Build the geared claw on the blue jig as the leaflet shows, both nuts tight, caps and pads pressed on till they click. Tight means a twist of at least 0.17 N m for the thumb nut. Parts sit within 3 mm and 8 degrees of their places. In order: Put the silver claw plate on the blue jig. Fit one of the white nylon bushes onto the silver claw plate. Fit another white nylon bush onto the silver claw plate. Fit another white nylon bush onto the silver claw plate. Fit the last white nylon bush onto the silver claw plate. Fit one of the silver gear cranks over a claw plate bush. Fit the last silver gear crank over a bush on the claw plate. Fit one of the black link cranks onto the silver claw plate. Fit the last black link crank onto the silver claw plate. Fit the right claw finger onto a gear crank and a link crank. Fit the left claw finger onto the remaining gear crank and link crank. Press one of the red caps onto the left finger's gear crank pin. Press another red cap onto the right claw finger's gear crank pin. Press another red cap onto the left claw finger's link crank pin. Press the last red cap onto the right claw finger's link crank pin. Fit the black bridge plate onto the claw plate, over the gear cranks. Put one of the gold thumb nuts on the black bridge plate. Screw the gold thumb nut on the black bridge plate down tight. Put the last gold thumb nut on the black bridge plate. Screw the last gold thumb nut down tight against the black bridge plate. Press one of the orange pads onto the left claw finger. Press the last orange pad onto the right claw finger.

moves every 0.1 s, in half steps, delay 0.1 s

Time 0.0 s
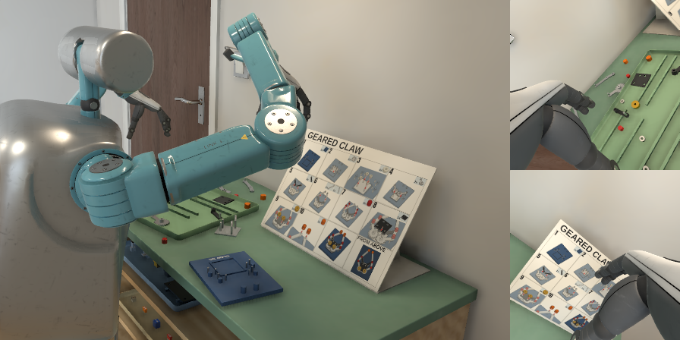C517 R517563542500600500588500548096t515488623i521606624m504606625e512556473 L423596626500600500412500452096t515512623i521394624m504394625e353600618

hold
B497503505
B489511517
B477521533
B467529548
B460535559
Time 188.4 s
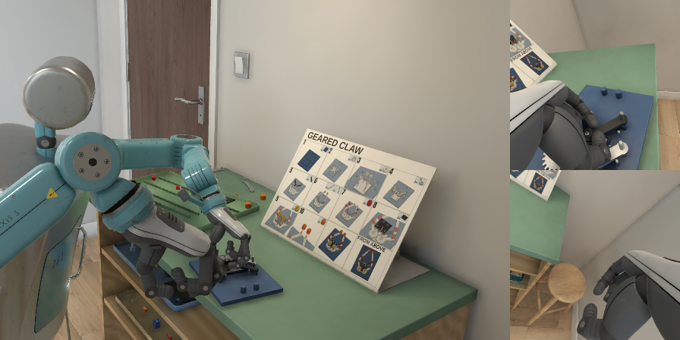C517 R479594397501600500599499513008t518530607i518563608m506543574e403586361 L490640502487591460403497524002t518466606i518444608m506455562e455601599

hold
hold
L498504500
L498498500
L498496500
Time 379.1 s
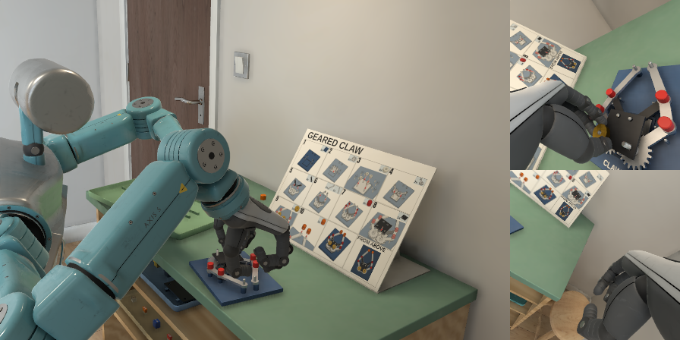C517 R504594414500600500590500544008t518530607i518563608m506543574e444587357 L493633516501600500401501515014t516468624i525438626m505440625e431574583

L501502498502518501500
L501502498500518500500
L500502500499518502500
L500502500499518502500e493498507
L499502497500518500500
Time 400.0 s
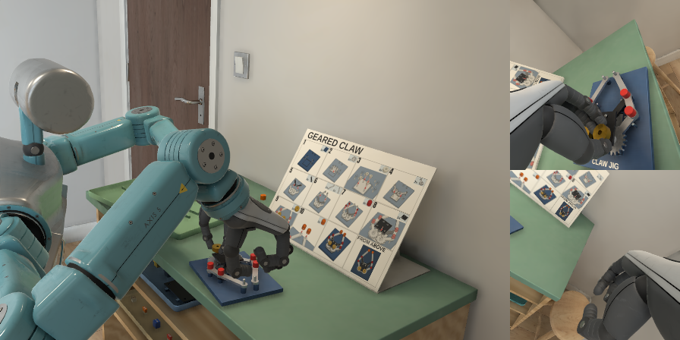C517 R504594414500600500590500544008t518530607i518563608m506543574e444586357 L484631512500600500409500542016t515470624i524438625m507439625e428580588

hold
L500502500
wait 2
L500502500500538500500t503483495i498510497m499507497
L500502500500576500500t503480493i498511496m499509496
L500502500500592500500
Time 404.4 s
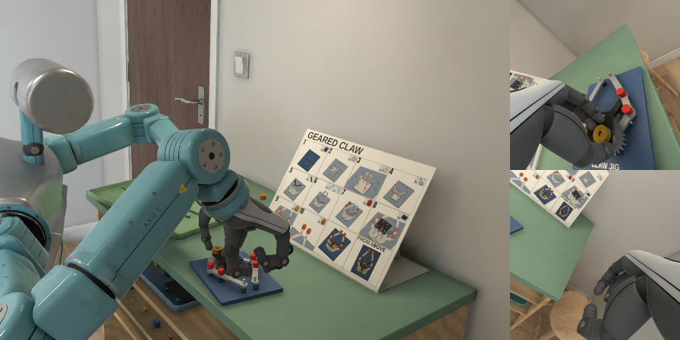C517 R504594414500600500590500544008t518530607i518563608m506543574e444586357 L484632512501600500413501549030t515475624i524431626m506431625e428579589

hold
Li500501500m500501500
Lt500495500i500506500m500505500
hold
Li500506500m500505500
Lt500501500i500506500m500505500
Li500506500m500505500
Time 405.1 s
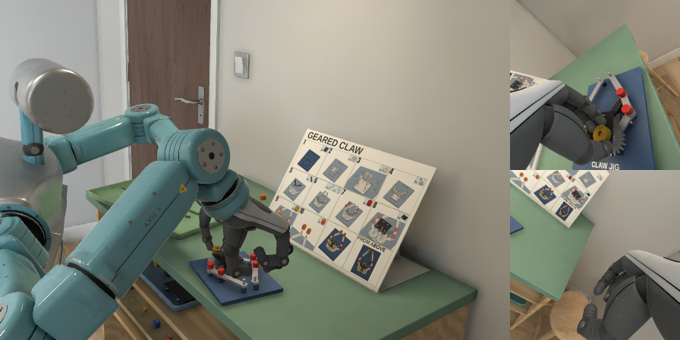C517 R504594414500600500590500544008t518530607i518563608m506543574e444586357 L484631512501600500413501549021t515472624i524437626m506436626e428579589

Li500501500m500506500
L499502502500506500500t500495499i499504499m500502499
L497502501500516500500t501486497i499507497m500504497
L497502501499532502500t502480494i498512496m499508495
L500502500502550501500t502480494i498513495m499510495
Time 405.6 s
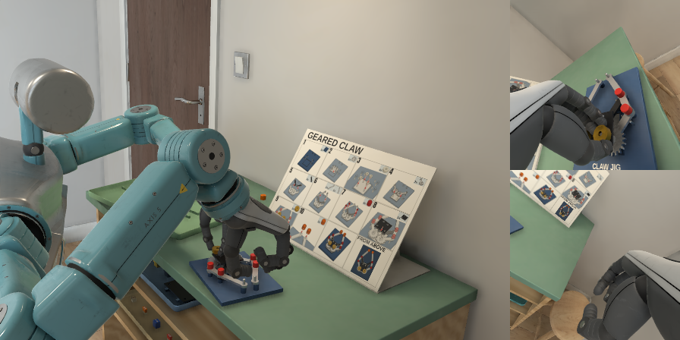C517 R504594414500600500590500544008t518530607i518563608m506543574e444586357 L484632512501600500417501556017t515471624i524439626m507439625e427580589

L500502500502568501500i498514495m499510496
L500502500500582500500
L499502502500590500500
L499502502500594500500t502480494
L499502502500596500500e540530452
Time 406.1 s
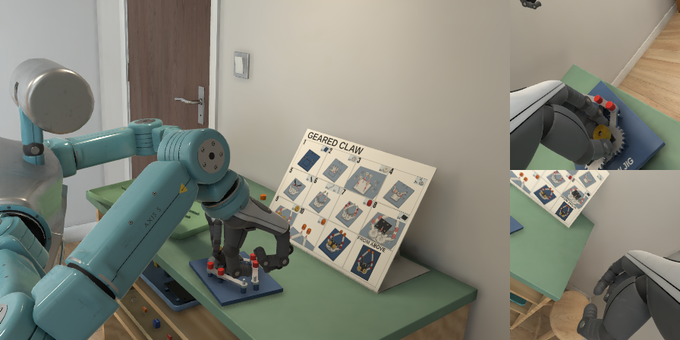C517 R504594414500600500590500544008t518530607i518563608m506543574e444586357 L484632512500600500470500595015t515470624i525440626m506441625e430588588

L499502502500596500500
L500502500501596498500
L502502501501596498500
L500500500500574500500
L500500500502538501500e517490461
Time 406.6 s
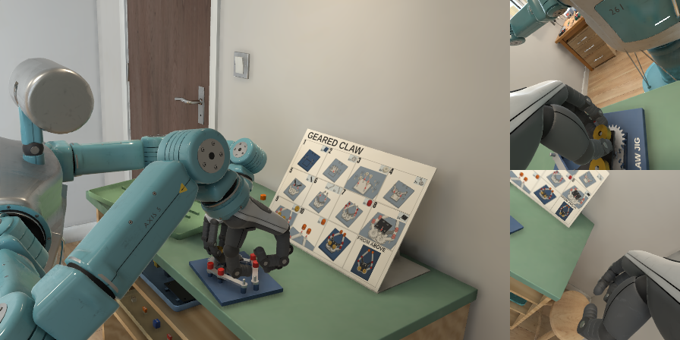C517 R504594414500600500590500544008t518530607i518563608m506543574e444586357 L484632512500600499546501589015t515470624i525440626m506441625e441594572

Lt502484495i496512496m500507497
Lt501486496i497510497m500505498
hold
Lt501490497i498508497m500504498
Lt500496499i499503499m500501499
L501500503t500501500i500499500m500499500
Lt500501500
Lt500502500i500499500m500499500
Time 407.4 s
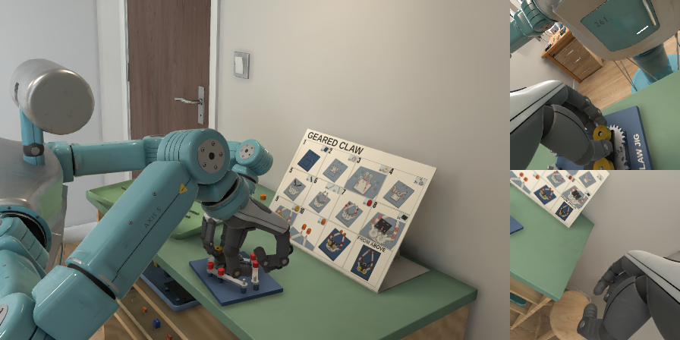C517 R504594414500600500590500544008t518530607i518563608m506543574e444587357 L484632512499600499560501580019t515472624i524438626m506439625e443593567

Lt500502500i500498500m500498500
Lt500505500i500493499m500493500
L500500500t500503500i500492499m500492500
Lt500501500i500495499
Li499499500m501498500
L500500500500494500500
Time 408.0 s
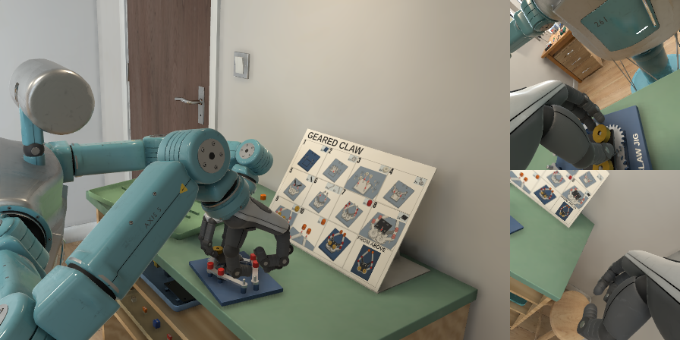C517 R504594414500600500590500544008t518530607i518563608m506543574e444587357 L484632512499600499560501580031t515476624i524430625m506431625e443593567

L500498500501464498500
L500498500501430498500
L499498502498412499500e456496581
L500500500497408501500
L500500500497408501500
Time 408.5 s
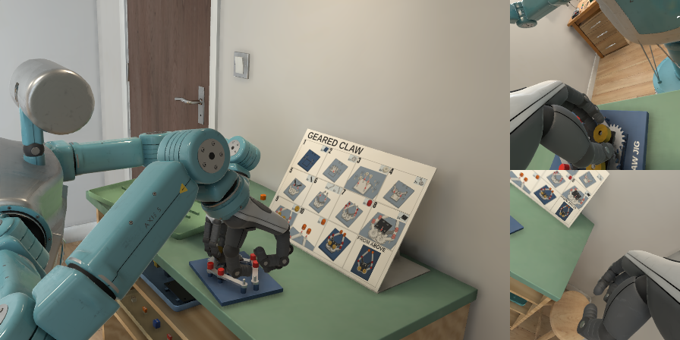C517 R504594414500600500590500544008t518530607i518563608m506543574e444587357 L484631512500600500522500597030t515475624i523431625m507431625e438593578

L498500499498408499500e458468551
L498500499498408499500
L498500499498410499500
L498500499497412501500e482444505
L500500500497416501500
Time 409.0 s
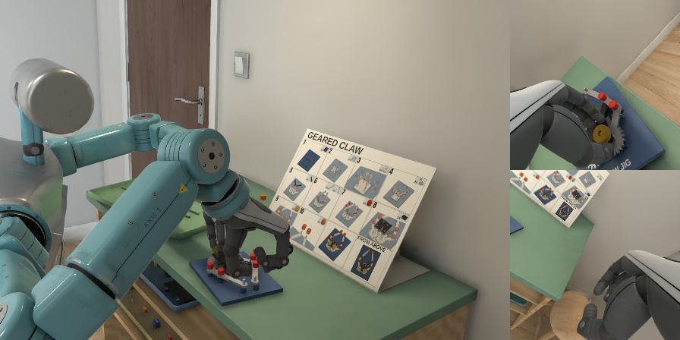C517 R504594414500600500590500544008t518530607i518563608m506543574e444587357 L484632512501600501443500582030t515475624i523431625m507431625e428584590

L501500498498442499500
hold
hold
hold
hold
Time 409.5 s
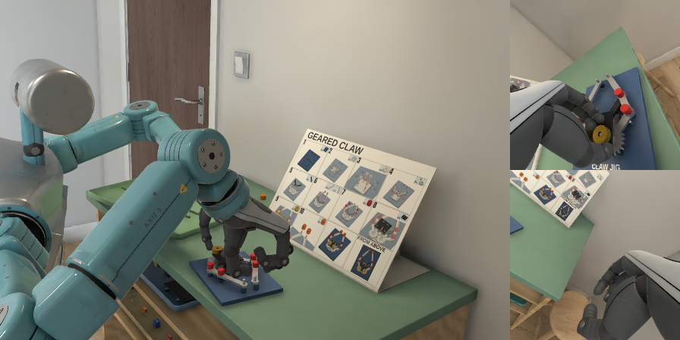C517 R504594414500600500590500544008t518530607i518563608m506543574e444587357 L484632512501600500415501553030t515475624i523431625m507431625e427577588

Lt500495500i500505500m500505500
hold
Li500505500m500505500
Lt500501500i500505500m500505500
Li500505500m500505500
Li500505500m500505500
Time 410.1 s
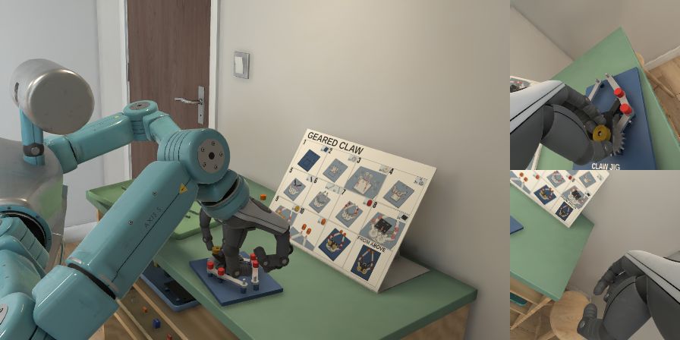C517 R504594414500600500590500544008t518530607i518563608m506543574e444587357 L484632512501600500415501553021t515473624i524437626m507437625e427577588

Lt501496499i500502499m500501499
Lt501488497i499505498m499504498
L499500502t502480495i499508497m499507496
Lt502479494i498510497m499509496
L500500500500504500500i498511496m500510496
L500500500500514500500
L500500500500528500500
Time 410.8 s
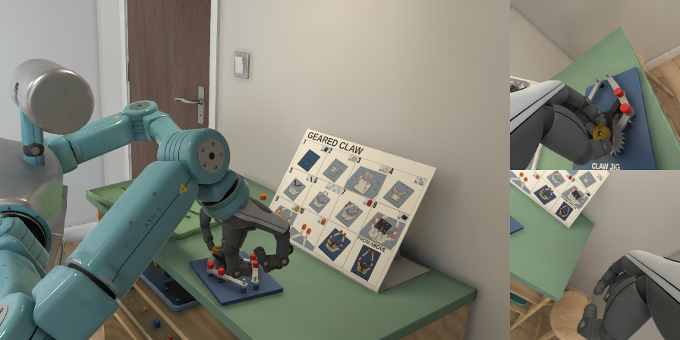C517 R504594414500600500590500544008t518530607i518563608m506543574e444587357 L484632512501600500416501554016t514470624i524439625m506440625e427577589

L500500500500548500500
L498502499500566500500
L498502499502580501500
L500502500502588501500
L500502500500592500500
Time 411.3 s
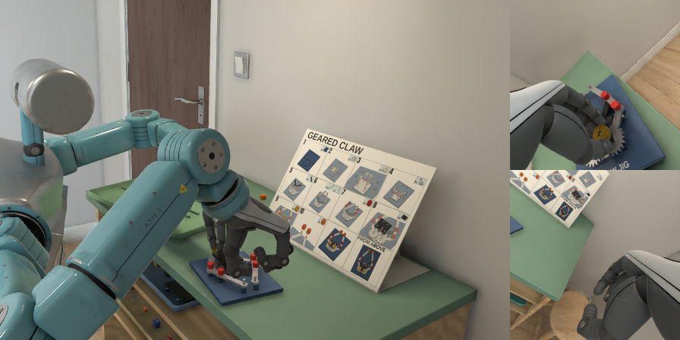C517 R504594414500600500590500544008t518530607i518563608m506543574e444587357 L484632512501600500449500586016t515470624i523439625m507440625e428584589

L499500502500592500500e539532454
L499500502500592500500
L500502500500592500500
L500502500500592500500e544504419
L499500502501576498500
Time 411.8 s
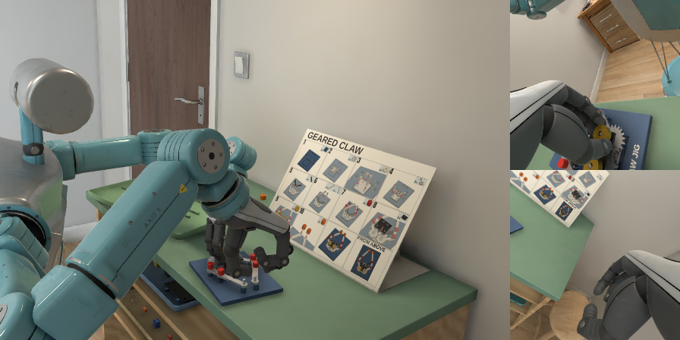C517 R504594414500600500590500544008t518530607i518563608m506543574e444586357 L484632512500600499529501596016t515470624i523439625m507440625e439593576

L499500502501540498500
hold
hold
L500500500502500501500
hold
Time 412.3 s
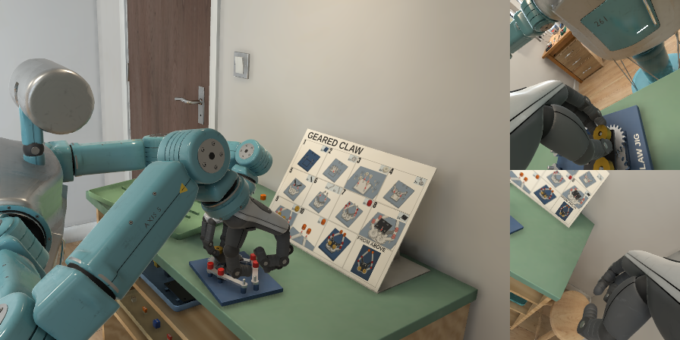C517 R504594414500600500590500544008t518530607i518563608m506543574e444586357 L484632512500600499560501580016t515470624i523439625m507440625e443593567

hold
Lt501484495i499509497m499507497
Lt500494499i500503499m500503499
Lt500501500i500499500m500499500
Lt500501500
L501500503t500501500i499498500m500498500
Lt500502500i500498500m500498500
Lt500505500i500494500m500494500
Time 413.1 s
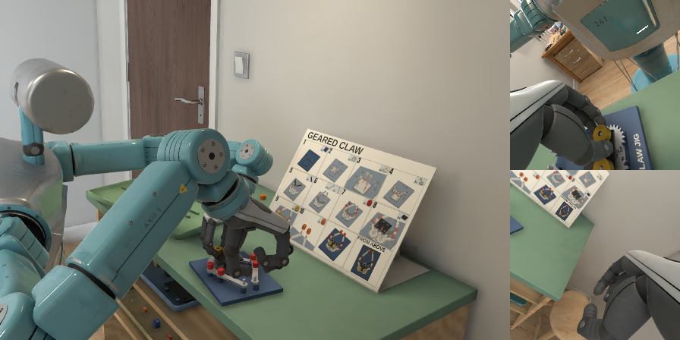C517 R504594414500600500590500544008t518530607i518563608m506543574e444586357 L484632512499600499560501580020t515473624i523436625m507438625e443592567

L500500500t500504500m500492500
Lt500501500
Lm500498500
L500500500501496498500
L500498500501468498500
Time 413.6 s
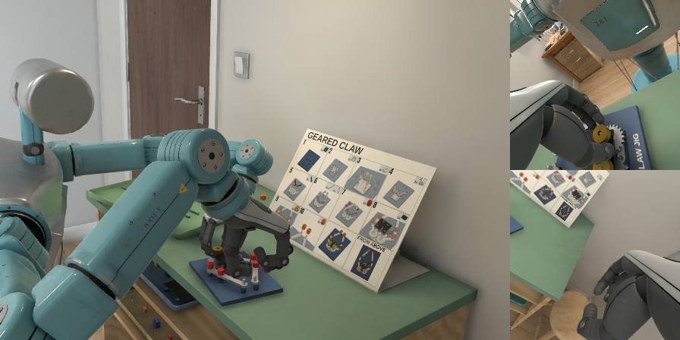C517 R504594414500600500590500544008t518530607i518563608m506543574e444586357 L484632512500600499559501580030t515476624i524431625m507430625e443592567

L500498500500432500500e468496565
L499498502498412499500
L500498500498408499500
L500500500497408501500e454478565
L500500500497410501500
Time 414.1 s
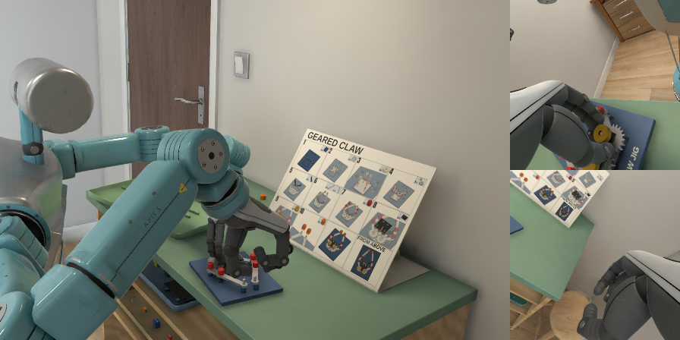C517 R504594414500600500590500544008t518530607i518563608m506543574e443586357 L484631512501600500507500600029t515475624i524431625m507431625e435591581

L498498499498410499500
L498500499498412499500
L498500499498414499500e480442506
L500502500497414501500
L500500500497438501500
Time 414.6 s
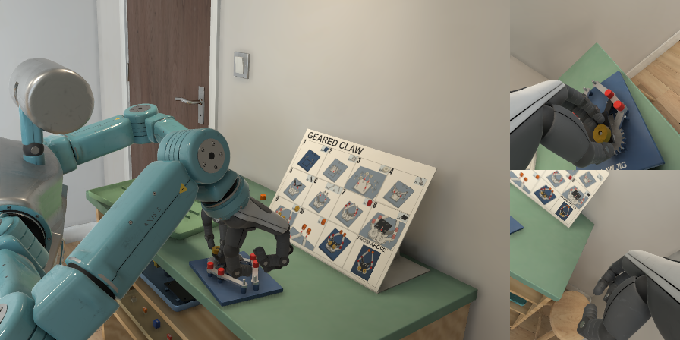C517 R504594414500600500590500544008t518530607i518563608m506543574e444586357 L484632512501600500428500569029t515475624i524431625m507431625e427579589

L500500500498470499500
L502500501500492500500
hold
hold
Lt500496500i500504500m500504500
Lt500495500i500505500m500505500
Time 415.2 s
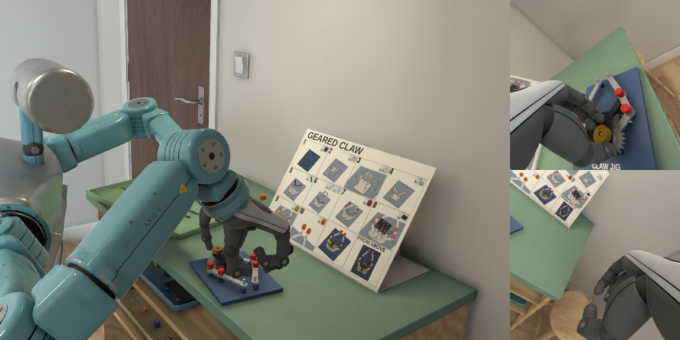C517 R504594414500600500590500544008t518530607i518563608m506543574e444586357 L484632512501600500415501553029t515475624i524431625m507431625e427575588

Lt500495500i500505500m500505500
Lt500501500i500505500m500505500
Lt500501500i500505500m500505500
Li500505500m500505500
L500500500500502500500t500497499i500502499m500501499
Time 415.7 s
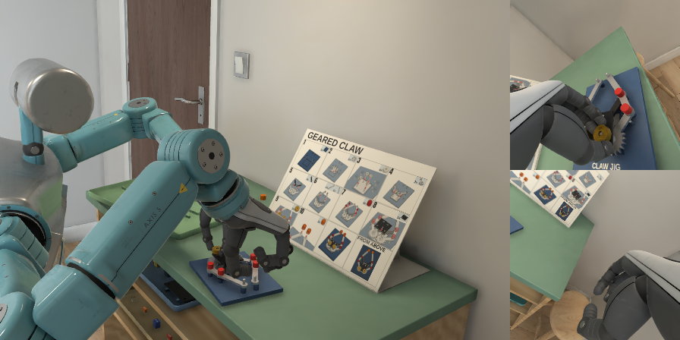C517 R504594414500600500590500544008t518530607i518563608m506543574e444586357 L484632512501600500415501553020t515473625i524438626m507438625e427575588

L498502499500512500500t501489497i499504498m499503498
L497502501500526500500t502481495i499508497m499507497
L499502502500544500500t502480494i498510497m499509496
L500502500500562500500t501487497i499508498m500506498
L500500500502576501500i498509497
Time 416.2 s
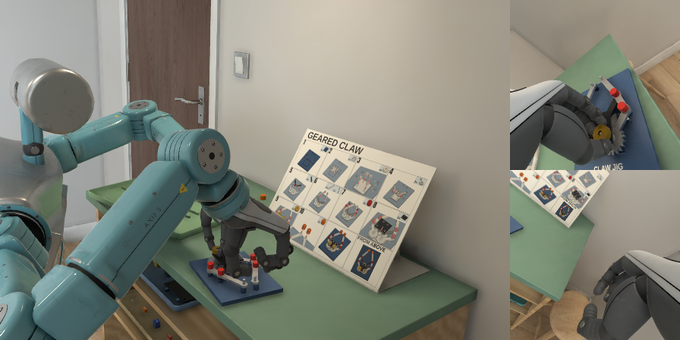C517 R504594414500600500590500544008t518530607i518563608m506543574e444586357 L484632512501600500426501567016t515470624i524438625m506440625e426578589

L500500500502584501500t501485496i498510497m500507497
L500502500500588500500t501483494i498511496m500508496
L500502500500592500500t501481494e538536458
L500502500500594500500
L500500500500592500500
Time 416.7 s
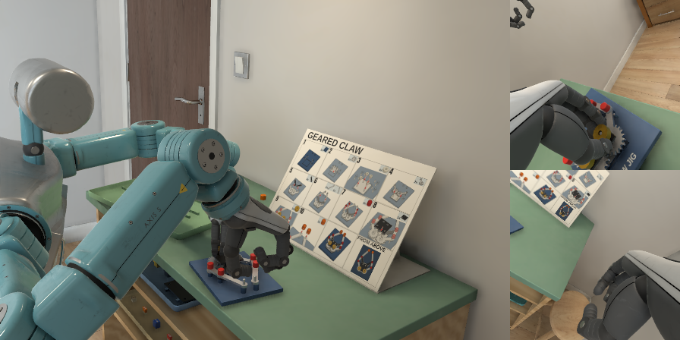C517 R504594414500600500590500544008t518530607i518563608m506543574e444586357 L484632512500600499482501598016t515470624i524438625m507440625e433589584

L499502502500592500500
L497502501501584498500e539498423
L497500501501552498500
hold
hold
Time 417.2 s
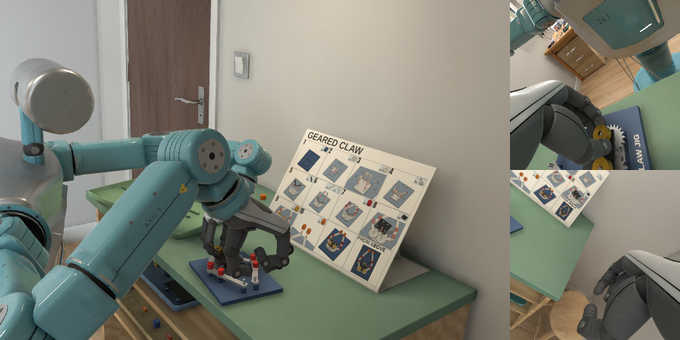C517 R504594414500600500590500544008t518530607i518563608m506543574e444586357 L484632512500600499559501581016t514470624i524439625m507440624e443592567

hold
Lt503482495
Lt501491498i499505499m500504499
Lt500500499i500499500m500499500
L502500501t500501500
L502500501t500501500i500498500m500498500
Lt500501500i500498500m500498500
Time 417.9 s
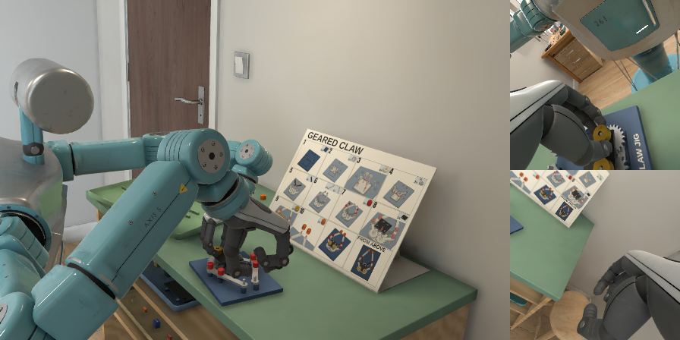C517 R504594414500600500590500544008t518530607i518563608m506543574e444586357 L484632512500600499560501580019t514472624i524437625m507438625e443592567

Lt500503500i500497500m500497500
Lt501504500i500495500m500494500
Lt501502500
hold
hold
L500498500500472500500
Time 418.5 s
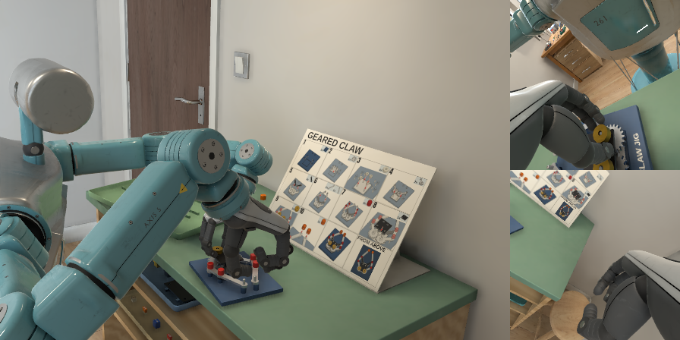C517 R504594414500600500590500544008t518530607i518563608m506543574e444586357 L484632512500600499560501580029t515475624i524432625m507432625e443591567

L500498500500428500500
L499498502500398500500e448488593
L499498502500388500500
L500498500498392499500
L498500499497398498500e452446550
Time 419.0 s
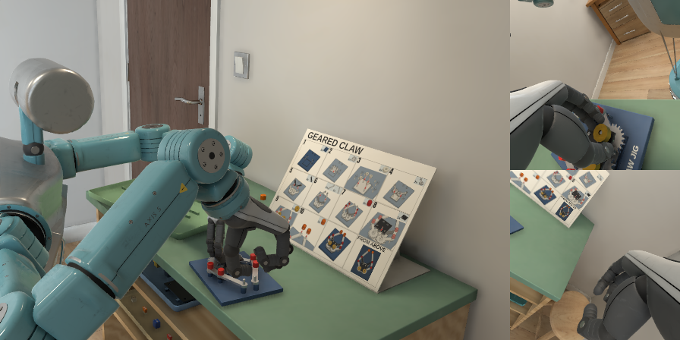C517 R504594414500600500590500544008t518530607i518563608m506543574e444586357 L484631512500600501500499600029t515475624i524431625m507431625e434589582

L498502499497406498500e462428526
L498500499497412501500
L500500500497414501500
L500500500498434499500
L500500500498466499500
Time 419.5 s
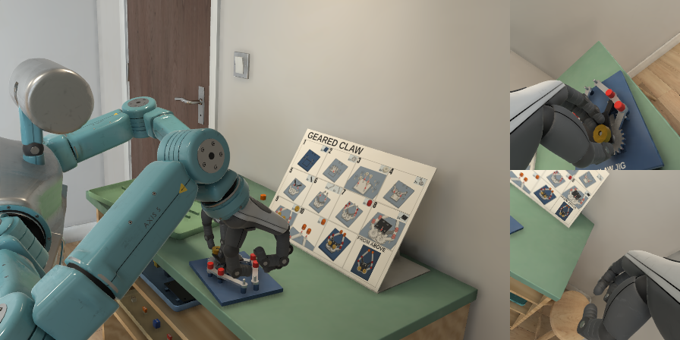C517 R504594414500600500590500544008t518530607i518563608m506543574e444586357 L484632512500600500425500567029t515475624i524431625m507431625e426573588

hold
hold
hold
Lt500497500i500503500m500502500
Lt500495500i500505500m500504500
Li500505500
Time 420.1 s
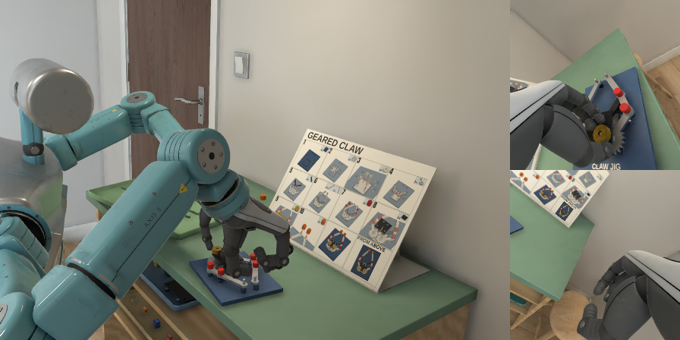C517 R504594414500600500590500544008t518530607i518563608m506543574e444586357 L484632512501600500416501555026t515474624i524433625m507432625e426571587

Lt500496500i500505500m500504500
Lt500501500i500505500m500504500
Li500503500m500504500
Li500500499m500504500
L500500500500510500500m500502500
L500502500500522500500t501492499i499506499m499503499
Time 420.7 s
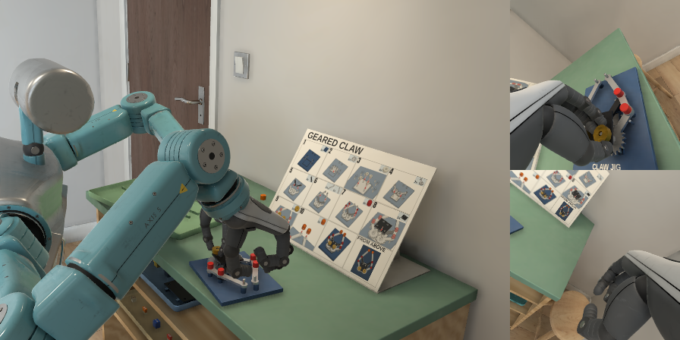C517 R504594414500600500590500544008t518530607i518563608m506543574e444586357 L484632512501600500416501555020t515473624i524438626m507438625e426571587

L500502500500540500500t502485496i499509498m499505497
L498502499502558501500t501487497
L500502500502572501500t501486496i499509497m500505498
L500502500500582500500t501484495i498511497m500506498
L499500502500588500500t502482494i498511496m500507497
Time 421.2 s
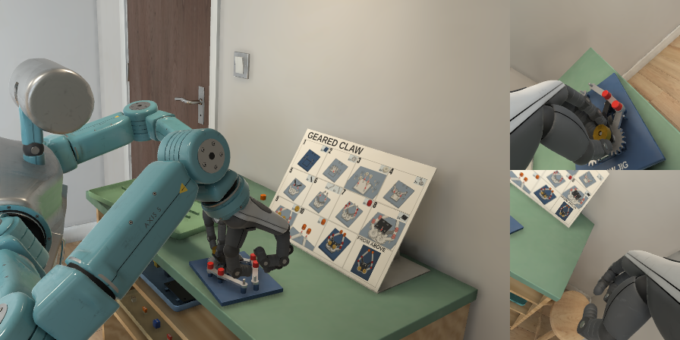C517 R504594414500600500590500544008t518530607i518563608m506543574e444586357 L484632512500600500445500583016t515471624i524439626m506440624e427579589

L499500502500590500500t502481494i497512496
L500502500500590500500e543532447
L500502500501590498500
L500500500501590498500
L500500500500586500500
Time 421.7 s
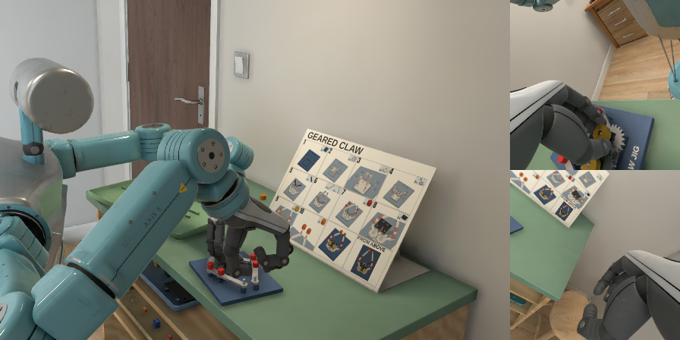C517 R504594414501600500590499544008t518530607i518563608m506543574e443586357 L484632512500600499521501598015t514470624i524439626m506440624e437590578

L500500500500558500500
L499500502501524498500
Lt502484495m500506498
Lt502488497i499510497m500504499
Lt502486496i499511496m500505498
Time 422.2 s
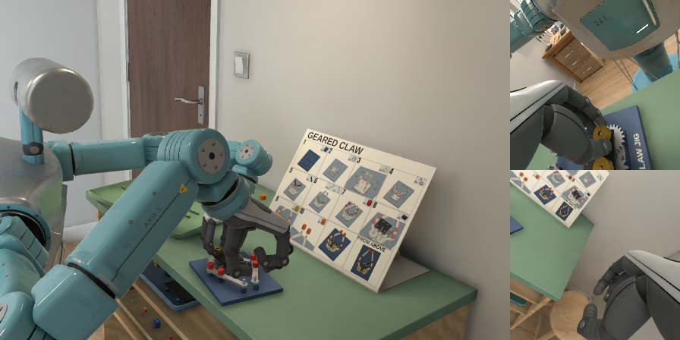C517 R504594414500600500590500544008t518530607i518563608m506543574e443586357 L484632512500600498560501580016t514470624i523439626m506440624e443592567

Lt502488496i499508497m500504498
Lt501496499i499503499m500502499
Lt500501500i499499500m500499500
Lt500501500i499498500m500499500
Lt500501500i499498500m500498500
Lt500502500i500498500m500498500
Lt500505500i500494500m500494500
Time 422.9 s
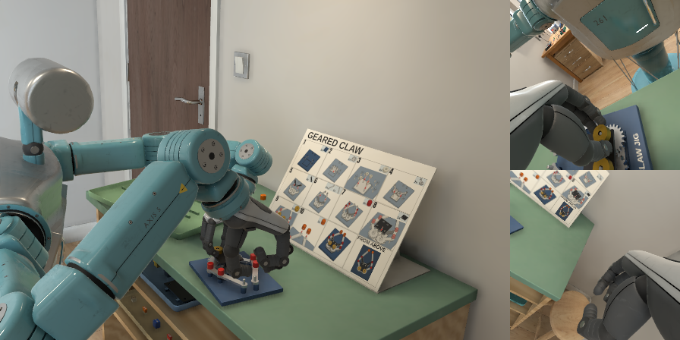C517 R504594414500600500590500544008t518530607i518563608m506543574e443586357 L484632512500600499559501580020t514472624i523436626m507438625e443592567

Lt501504500m500493500
Lt501502500
Li500499500m500498500
L501498498500494500500e500492504
L501498498500464500500e485490535
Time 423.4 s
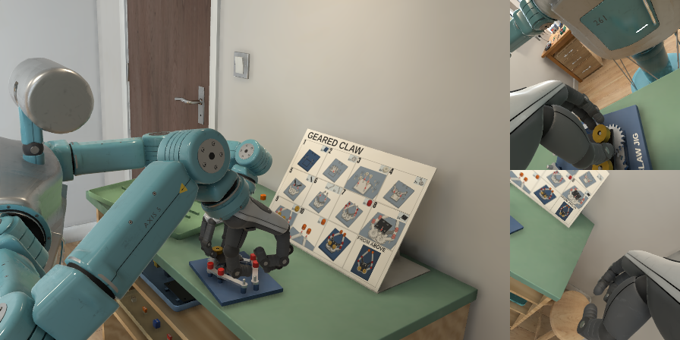C517 R504594414500600500590500544008t518530607i518563608m506543574e443586357 L484632512500600499559501580030t515476624i523430626m507430625e443592567

L500498500500430500500
L499498502500412500500
L499498502500406500500e450478575
L500498500498406499500
L500498500498408499500
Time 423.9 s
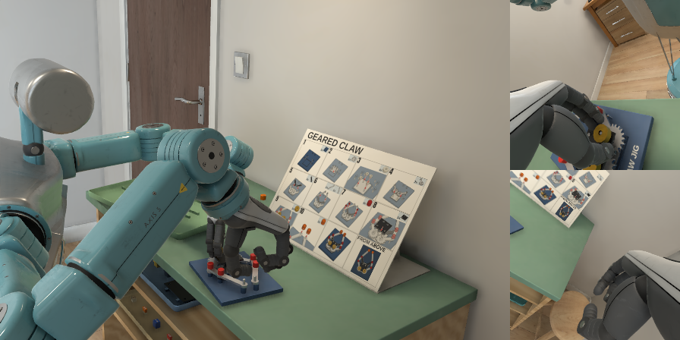C517 R504594414500600500590500544008t518530607i518563608m506543574e444586357 L484632512500600500514500599030t515476624i523431626m507431625e435588582

L500500500497410501500e464450531
L498502499497414501500
L498502499498418499500
L498500499498418499500
L500500500498436499500
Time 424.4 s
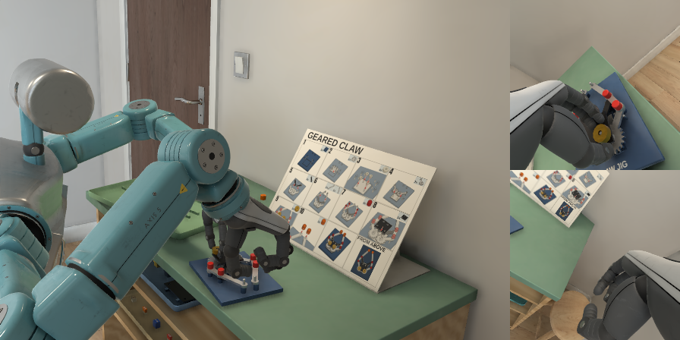C517 R504594414500600500590500544008t518530607i518563608m506543574e444587357 L484632512500600500432500574030t515476624i523431626m507431625e426575588

L501498498498468499500
L500500500500490500500
hold
L500500500
Lt500498501i500504500m500502501
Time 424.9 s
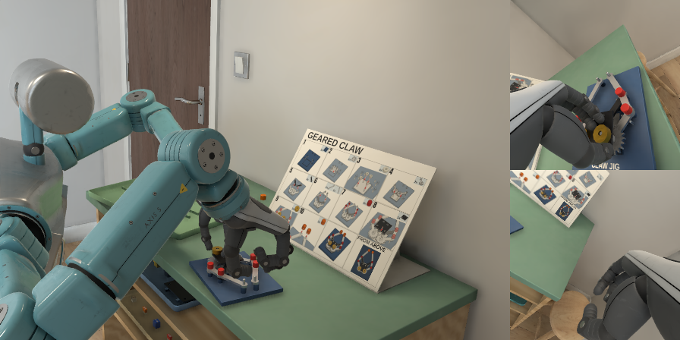C517 R504594414500600500590500544008t518530607i518563608m506543574e444587357 L484632512501600500414501551030t515476624i523431626m507431625e426570586

Lt500496501i500506500m500504501
Lt500495500i500506500m500505500
Lt500494500i500506500m500506500
Lt500499500i500506500m500506500
Li500501500m500506500
